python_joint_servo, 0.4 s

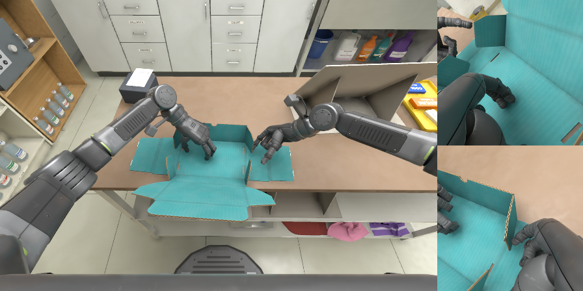R joints 61 52 -83 95 98 -47 44, 419 -130 900, -49 60 -63, 85 18 -50, 56, tips 15 -1 125, 15 96 125, 6 44 74, -10 40 66, -22 39 60. L joints 49 21 -54 70 85 -84 -74, 448 73 857, -6 2 -100, 33 94 0, 60, tips 15 -8 124, 24 -84 125, 7 -83 124, -10 -40 65, -22 -39 58. Torso joints 372. Base. Head 0 55. Camera 64 -1 1453, 57 0 -82, 0 -100 0
right.servo_j([1.067, 0.901, -1.457, 1.653, 1.711, -0.818, 0.764])
right.gripper.move(0.056)
right.move_thumb(0.015, -0.001, 0.125)
right.move_index(0.015, 0.096, 0.125)
right.move_middle(0.006, 0.044, 0.074)
right.move_ring(-0.010, 0.040, 0.066)
right.move_little(-0.022, 0.039, 0.060)
left.servo_j([0.853, 0.370, -0.936, 1.216, 1.482, -1.469, -1.297])
left.gripper.move(0.060)
left.move_thumb(0.015, -0.008, 0.124)
left.move_index(0.024, -0.084, 0.125)
left.move_middle(0.007, -0.083, 0.124)
left.move_ring(-0.010, -0.040, 0.065)
left.move_little(-0.022, -0.039, 0.058)
torso.move(0.372)
base.move(0.000, 0.000, 0.000)
head.move(0.000, 0.960)

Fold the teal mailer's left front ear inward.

right.servo_j([1.070, 0.836, -1.519, 1.726, 1.533, -0.656, 1.075])
right.gripper.move(0.055)
right.move_index(0.015, 0.093, 0.126)
right.move_ring(-0.009, 0.040, 0.066)
right.move_little(-0.021, 0.039, 0.060)
left.servo_j([0.846, 0.365, -0.942, 1.200, 1.475, -1.464, -1.302])
left.gripper.move(0.061)
left.move_thumb(0.015, -0.009, 0.124)
left.move_middle(0.006, -0.084, 0.125)
left.move_little(-0.021, -0.039, 0.057)
